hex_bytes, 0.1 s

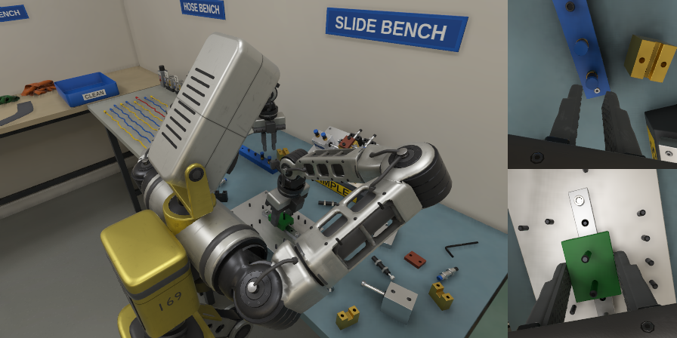R 41 606 659, -16 97 19, 78 1 63, 44. L 20 563 987, 0 100 0, 99 0 17, 22. Base. Camera 659, -3 55 83, 100 6 0

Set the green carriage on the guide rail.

800800800800800800B25800800800800800800CD7800800800
